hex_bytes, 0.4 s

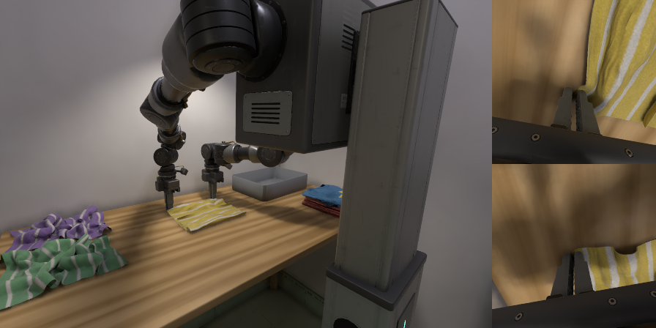R -145 378 1058, 2 100 -2, 67 -3 -74, 4. L -300 377 913, 2 100 -2, 67 -3 -74, 8. Base. Camera 391, 0 21 98, 100 -2 0

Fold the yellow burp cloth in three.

80D86A6FA8E8805803FFF7B98526FE8F07F27FFF11800800800
